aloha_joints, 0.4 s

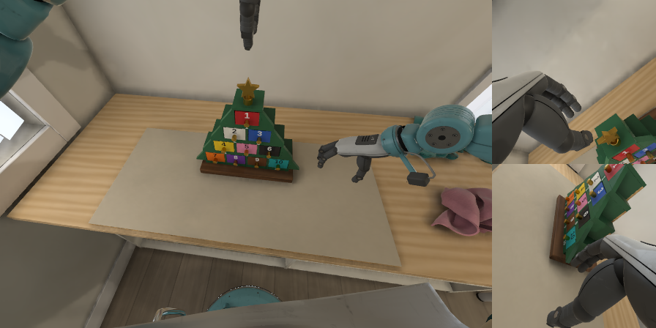R joints 98 82 -107 123 87 -38 -12, 419 -287 882, 1 0 -100, 64 77 1, 77, tips 15 1 125, 21 92 126, 4 93 125. L joints 112 4 -67 85 61 -98 63, 530 -57 1176, 7 -3 -100, -98 20 -8, 34, tips 16 -22 124, 21 -71 125, 4 -72 125. Torso joints 266. Base. Camera 157 -8 1311, 59 -7 -81, -12 -99 0
[1.952, 0.065, -1.168, 1.478, 1.072, -1.709, 1.106, 0.35, 0.016, -0.022, 0.124, 0.021, -0.071, 0.125, 0.004, -0.072, 0.125, 1.708, 1.436, -1.866, 2.149, 1.519, -0.663, -0.213, 0.80, 0.015, 0.001, 0.125, 0.021, 0.092, 0.126, 0.004, 0.093, 0.125, 0.266, 0.000, 0.000, 0.000]

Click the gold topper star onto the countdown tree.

done
